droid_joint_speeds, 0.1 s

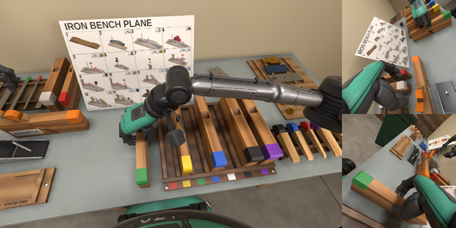R joints 69 38 -80 123 73 -59 -10, 329 45 863, 1 0 -100, 0 100 0, 20, tips 15 29 124, 23 64 125, 6 64 125, -9 40 60, -21 39 54. L joints 40 72 -17 88 107 -88 -63, 467 401 969, 1 0 -100, -34 94 0, 51, tips 15 -14 124, 23 -79 125, 6 -80 125, -10 -40 66, -21 -39 59. Torso joints 237. Base. Camera 133 -11 1276, 55 -9 -83, -14 -99 2

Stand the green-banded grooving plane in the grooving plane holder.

[0.00, 0.00, 0.00, 0.00, 0.00, 0.00, 0.00, 0.94, 0.000, 0.000, 0.000, 0.000, 0.000, 0.000, 0.000, 0.000, 0.000, 0.001, 0.008, -0.023, -0.003, 0.008, -0.014, 0.00, 0.00, 0.00, 0.00, 0.00, 0.00, 0.00, 0.47, 0.000, 0.000, 0.000, 0.000, 0.000, 0.000, 0.000, 0.000, 0.000, 0.000, 0.000, 0.000, 0.000, 0.000, 0.000, 0.000, 0.000, 0.000, 0.00]
